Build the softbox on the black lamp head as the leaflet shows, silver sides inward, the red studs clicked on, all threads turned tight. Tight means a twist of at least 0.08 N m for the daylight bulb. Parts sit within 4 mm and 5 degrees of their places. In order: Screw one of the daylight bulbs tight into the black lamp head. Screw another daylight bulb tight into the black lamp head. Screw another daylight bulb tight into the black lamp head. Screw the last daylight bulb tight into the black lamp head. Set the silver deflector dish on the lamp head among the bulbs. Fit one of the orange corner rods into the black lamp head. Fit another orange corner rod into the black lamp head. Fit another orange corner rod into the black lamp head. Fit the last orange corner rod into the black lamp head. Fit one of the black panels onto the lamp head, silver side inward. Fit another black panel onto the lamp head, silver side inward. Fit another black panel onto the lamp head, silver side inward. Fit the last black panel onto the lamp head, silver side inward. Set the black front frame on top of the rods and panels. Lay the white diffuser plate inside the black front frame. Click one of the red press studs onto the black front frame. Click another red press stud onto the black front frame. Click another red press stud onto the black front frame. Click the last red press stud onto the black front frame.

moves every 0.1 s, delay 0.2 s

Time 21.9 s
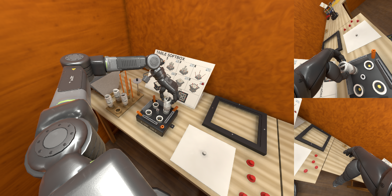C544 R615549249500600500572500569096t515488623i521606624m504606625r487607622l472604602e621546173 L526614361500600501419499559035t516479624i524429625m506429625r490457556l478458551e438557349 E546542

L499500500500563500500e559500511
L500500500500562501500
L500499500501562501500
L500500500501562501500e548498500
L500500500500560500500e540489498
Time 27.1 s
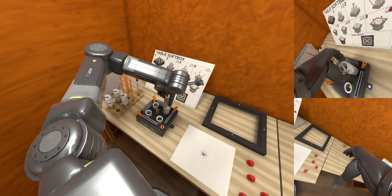C544 R615549249499600500572500569096t515488623i521606624m504606625r487607622l472604602e621546172 L526614361500600500518500402048t515485624i524422625m506422625r490460566l479461560e455550352 E546542

L499499499500504500500t500496500i500504500m500505500
L499499500500504500500t500501500i500504500m500505500
L499499500500503500500i500504500m500505500
L499499500500503500500i500504500m501500500
L500499499500505500500t500496499i500501500m500501499
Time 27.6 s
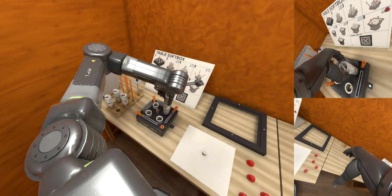C544 R615549249499600500572500569096t515488623i521606624m504606625r487607622l472604602e621546173 L526614361500600500513500401038t515482625i524428625m506429626r490460566l479461560e454550352 E546542

L500499499500517500500t500489498i499503499m500504498r500499498l500500498
L500500499500530500500t501483497i499506498m500507497r500500497e470501495
L499499499500544499500t501485498m500507498l501500497
L499499499500553499500t500489499i499506499m500506499r500500497
L500499499500554500500t500489498r500500497l501499497
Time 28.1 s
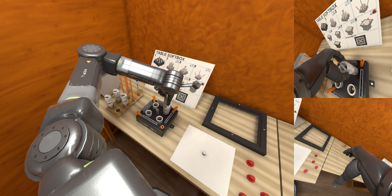C544 R615549249499600500572501569096t515488623i521606624m504606625r487607622l472604602e621546173 L526614361499600500484500401035t515480624i524430625m506430625r490460564l479461558e443550350 E546542

L500499499500550500500t500487498i499508499m500508498r500500497
L500500499500546500500t500486497i499509498m500509497r500500497l500500498e475502490
L499500499499543499500t500485497m500510497r500500497l500500498
L499500499499540500500i499509498l500500498
L499500499499539500500r500499498l500499498
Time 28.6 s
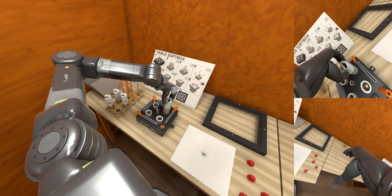C544 R615549249499600500572500569096t515488623i521606624m504606625r487607622l472604602e622546172 L527614361499600500414500448034t516479624i524429625m506430625r490460560l479460554e428553344 E546542

L499500499500539500500
L499500499499539500500
L499499499499541500500m500509497r499499499l500499499
L499499499499546500500
L499500499499550500500
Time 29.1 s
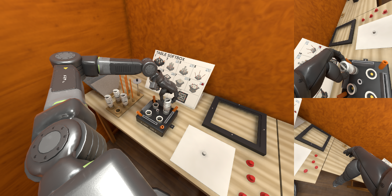C544 R615550249499600500572500569096t515488623i521606624m504606625r487607622l472604602e621547172 L527615361500600501402500520034t516479624i524429625m506430625r490459557l479459552e431554346 E546542

L499500498499553500500r500499499e541501514
L499499498499557501500
L498499499500559501500
L499499499500560501500e556499508
L498499499500560500500t500490498i499506499m500507498r500499499l500499500
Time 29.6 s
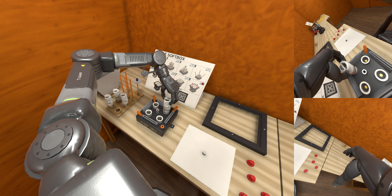C544 R615549249499600500572500569096t515488623i521606624m504606625r487607622l472604602e621546173 L526614361500600500457500590034t515479624i524429625m506430625r490458556l478459551e451555352 E546542

L498499499500559500500m500508498
L498499499500558501500i499507499e544497499
L499499500500557501500t501489498i499506499m500507498
L499499500500550501500t502489498
L499499500500540500500e516490497
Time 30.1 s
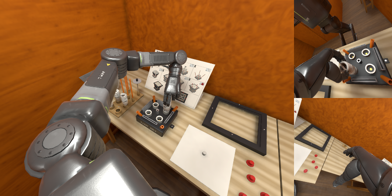C544 R615549249499600500572501569096t515488623i521606624m504606625r487607622l472604602e621546172 L526614361500600500553500585035t514480624i524430625m506430625r490457555l478458551e473554353 E546542

L499499500500523500500t502487498
Lt501489498
Lt501488498
Lt501489498
Lt501488498
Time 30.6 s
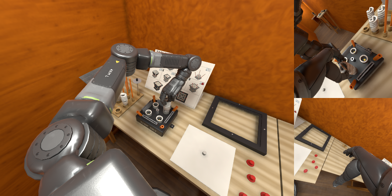C544 R615549249499600500572500569096t515488623i521606624m504606625r487607622l472604602e621546173 L526614361500600500581500559035t515480624i523430625m506430625r490457555l478458551e478551352 E546542

L499499500500501500500t500494499i500503499m500503499
L499499500500502500500t500501500i500499500m500499500
L499499500500503500500
L499499500500503499500t500502500i500498500m500499500
L499499499500503499500t500502500i500498500m500498500
L499499499500503500500t500503500i500497500m500497500
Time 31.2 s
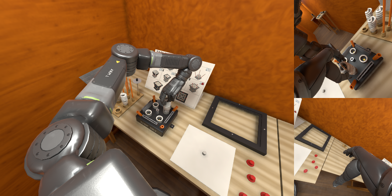C544 R615549249499600500572501569096t515488623i521606624m504606625r487607622l472604602e621546173 L526614361500600500583500556038t515482624i524428625m506428625r490457555l478458551e478551352 E546542

L499499499501493500500t500504500i500494500m500492500r500501502l500500502
L499499499501477500500m500494500r500502506l501502505
L499499500500460500500t501501500r500502504l501504505e486505502
L499499500500448500500r500501507l501502505
L499499500500441499500l500500503e466502503
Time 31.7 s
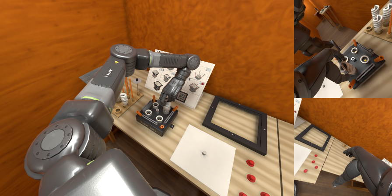C544 R615549249499600500572501569096t515488623i521606624m504606625r487607622l472604602e621546173 L526614361500600500565500576049t515485624i524422625m506421626r490459560l479460555e475552352 E546542

L499499499500439499500r500500504l500500503
L499499499500439499500r500500502
L499499499499438499500e445501496
L499499499500438499500r500500501
L500498499500438499500
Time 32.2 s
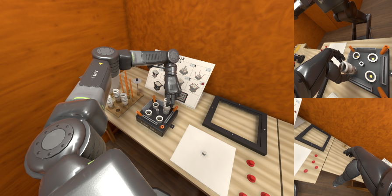C544 R615549249499600500572500569096t515488623i521606624m504606625r487607622l472604602e621546172 L526615361499600500468499595049t515485624i524421625m506421626r490459565l478461559e455554352 E546542

L500498499500441499500e451498487
L500498499500446499500
L500499499500451499500
L501499499500455499500
L501498499500459499500
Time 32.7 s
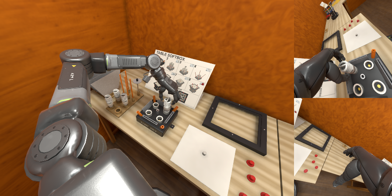C544 R615549249499600500572500569096t515488623i521606624m504606625r487607622l472604602e622546172 L526615361499600500404499527049t515485624i524421625m506421626r490459566l478461559e432553346 E546542

L501498499500461500500
L500499499500462500500
L500499500500461500500
L500500500500461500500
L500499500500458500500
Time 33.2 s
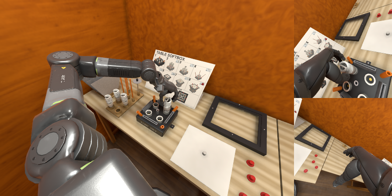C544 R615549249499600500572500569096t515488623i521606624m504606625r487607622l472604602e622546173 L526615361500600499411499454049t515485624i524421625m506421626r490459566l478461559e427553344 E546542

L500499500501453500500e525494512
L501499501501448500500
L501499501500443500500
L500499500500443500500e555492515
L500499500500449501500
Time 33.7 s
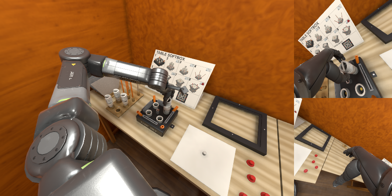C544 R615549249500600500572500569096t515488623i521606624m504606625r487607622l472604602e622546173 L527614361501600500467500406049t515485624i524421625m506421626r490459566l478461559e441551349 E546542

L500498500501461501500
L499499499500478501500
hold
hold
hold
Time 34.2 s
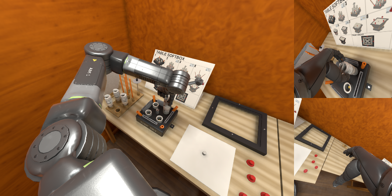C544 R615549249499600500572500569096t515488623i521606624m504606625r487607622l472604602e621546173 L526614361500600500522500402049t515485624i524421625m506421626r490459566l478461559e456549352 E546542

L500499500500502500500t500498500i500502500m500502500
L500499500500503500500t500495500i500505500m500505500
L500499500500503500500m500505500
L499499499500503500500t500495500i500505500m500505500
L499499499500503500500t500501500i500505500m500505500
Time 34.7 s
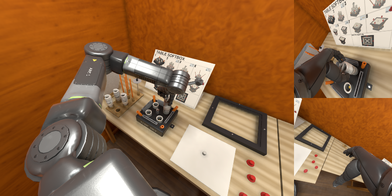C544 R615549249499600500572500569096t515488623i521606624m504606625r487607622l472604602e621546173 L526614361500600500518500402041t515482624i524426625m506426626r490459566l478461559e455549352 E546542

L499500500500503500500i500505500m500505500
L499500500500504500500i500505500m500505500
L499500499500506500500t500499500i500501500m500501500
L500499499500517500500t500492499i499503499m500503499r500500499
L500499499500530500500t500486498i499506499m500506498r500500497l501500498e471499495
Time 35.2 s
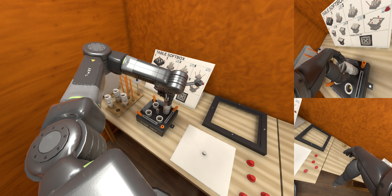C544 R615549249499600500572500569096t515488623i521606624m504606625r487607622l472604602e621546172 L526614361500600500512500401038t515483624i524430626m506431626r490459566l478461559e453549352 E546542

L500499499499545500500t501482497i499509498m500508497
L500499499499553500500m500508497r500500497l501499497
L499499499500554499500t501483497i499510498m500510497r500500497
L499499499500550499500l501500498
L499500498500547499500r500500497l500500498
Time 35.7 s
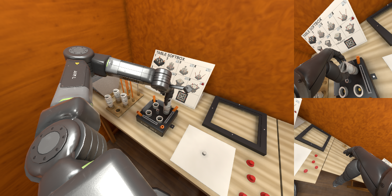C544 R615549249499600500572500569096t515488623i521606624m504606625r487607622l472604602e622546172 L527615361500600500436500423034t515479624i524430626m506431625r490459562l479460556e435552347 E546542

L500500498500543500500i499511497l500500498
L499500498500541500500e492499497
L499500499499539500500r500499497l500499498
L499500499499538500500
L499499499499538500500
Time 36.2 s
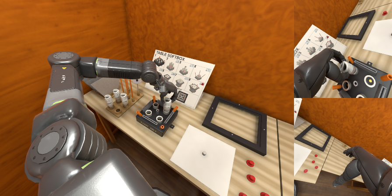C544 R615550249499600500572500569096t515488623i521606624m504606625r487607622l472604602e621547172 L527615361500600500402500478034t515479624i524430625m506430626r491459559l479460553e427553344 E546542

L499499498500540500500t502483496r499499499l500499498
L499499498499545500500
L498499498499549500500
L498499498499553501500r500499499e540502514
L498499498499557501500
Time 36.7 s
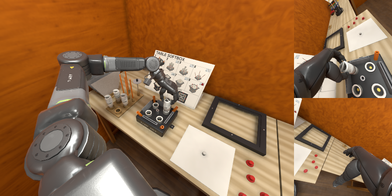C544 R615550249499600500572500569096t515488623i521606624m504606625r487607622l472604602e621547172 L527615361500600501413500549034t515479624i525430625m506430626r490458557l478458551e436555348 E546542

L498499499499560501500e555499512
L498499499499560501500
L498499499500560501500
L497499499500560501500e549498501
L497499499500559501500
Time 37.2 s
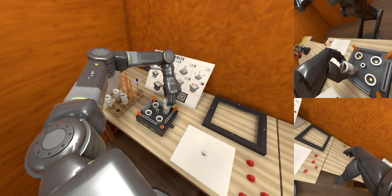C544 R615549249499600500572500569096t515488623i521606624m504606625r487607622l472604602e621546172 L526615361501600500494500600034t515479624i524430625m506430626r490457556l478458551e461555353 E546542

L498499500500558501500
L498499500500551500500t504483496i498510498e526495497
L498499501500541500500
L497499501500525500500
Lt498482496m500508497
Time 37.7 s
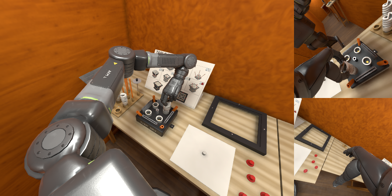C544 R615549249499600500572500569096t515488623i521606624m504606625r487607622l472604602e621546173 L526615361500600499575500566034t519480624i523430625m506432625r490457556l478458551e476553353 E546542

L497499502501502500500t494482496
hold
Lt492482496
hold
hold
L498499502500499500500t496491499i500505499m501503499
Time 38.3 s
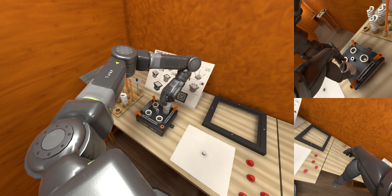C544 R615549249499600500572500569096t515488623i521606624m504606625r487607622l472604602e621546173 L526615361500600500580500559034t521480624i523430626m505433625r490457556l478458551e477553352 E546542

L498499502500498500500t501500500i500501500m500501500
Lt500501500i500499500m500499500
Lt500502500i500498500m500499500
Lt500502500i500498500m500498500
Lt500503500i500497500m500498500
Lt498506500i500493500m501490499r500500503l500501503
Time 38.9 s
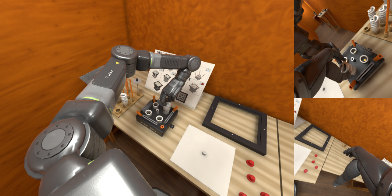C544 R615549249499600500572500569096t515488623i521606624m504606625r487607622l472604602e621546172 L526615361499600500579501561039t520482625i523428626m505430626r490457556l478458551e478553352 E546542

Lt496503500m501489499r500501504
Lt496501500m501492500r500502507l501502506
Lt497499500m501498500l500501504
L499499499t498499500m501501500r500500504l500500502
L499494499t499502500i501498500m501500500r500500502l500500502e501495500
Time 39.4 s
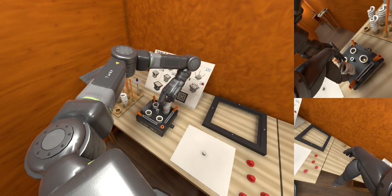C544 R615549249499600500572501569096t515488623i521606624m504606625r487607622l472604602e621546172 L526615361500600500579500561051t517486625i523421626m506419625r490459562l479460556e477553352 E546542

L499485499t499502500m500499500r500500502e500486499
L499478499500498500500e498482498
L499475499500494500500r500500502l500500502e498485499
L498477500500483500500r500501501e493491500
L497480500500469500500e487496502
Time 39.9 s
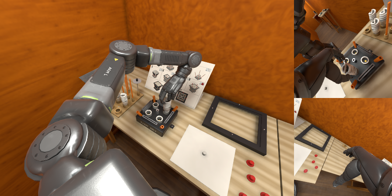C544 R615549249500600500572500569096t515488623i521606624m504606625r487607622l472604602e621546172 L526608361500600500577500563053t515487625i524419626m506419625r490459565l478461558e477547352 E546542

L495479501500457500500e476497503
L492479501500449500500e465495501
L487479502500446499500e454496501
L483479503500445500500e445501498
L476479505500445500500e436503493
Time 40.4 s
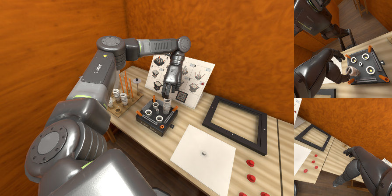C544 R615549249499600500572501569096t515488623i521606624m504606625r487607622l472604602e621546172 L523598361500600500516500599054t515488625i524419626m506419625r490460566l478460560e463544352 E546542

L469481506500444500500e428505486
L463482508500445499500
L458484508500444500500
L456486509500444500500
L456489510499444500500
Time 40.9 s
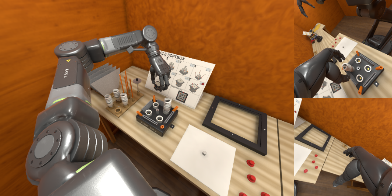C544 R615549249499600500572501569096t515488623i521606624m504606625r487607622l472604602e622546172 L506588365500600501422499563054t515488625i524419626m506419625r490460566l478460560e429548344 E546542

L456493512499445500500
L456496514500445500500
L457501516500444500500e464528462
L458505517500445500500e473527466
L458510519499444500500
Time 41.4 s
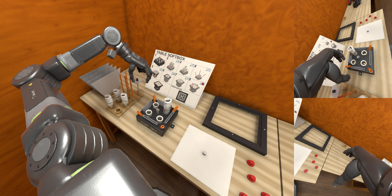C544 R615549249500600500572500569096t515488623i521606624m504606625r487607622l472604602e622546173 L484587373500600500404500472054t515488625i524419626m506419625r490460566l478460560e404561325 E546542

L459513521500444500500
L462523521500444501500e488509480
L467531519500446501500
L474540516500449501500
L482546511500456501500
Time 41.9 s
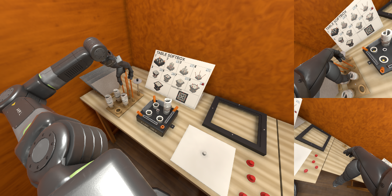C544 R615549249500600500572500569096t515488623i521606624m504606625r487607622l472604602e622546173 L466596382501600500458500409054t515488625i524419626m506419625r490460566l478460560e396569313 E546542

L490546506500465501500e504494508
L496540503500474501500e506496511
L500533501500484501500
L500528500
L500524499500498500500
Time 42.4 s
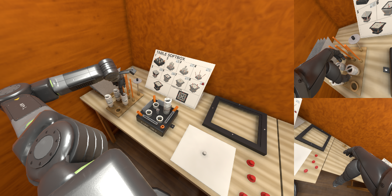C544 R615549249500600500572500569096t515488623i521606624m504606625r487607622l472604602e622546173 L460618385500600500514500401054t515488625i524419626m506419625r490460566l478460560e397566316 E546542

L501520500
L501514499
hold
hold
hold
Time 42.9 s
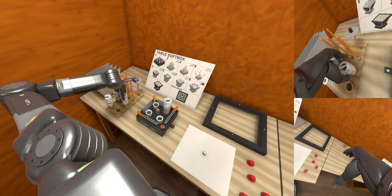C544 R615549249500600500572500569096t515488623i521606624m504606625r487607622l472604602e622546173 L460625385500600500514500401054t515488625i524419626m506419625r490460566l478460560e398565317 E546542

L501499500
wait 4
L502499500
hold
L502499500
hold
hold
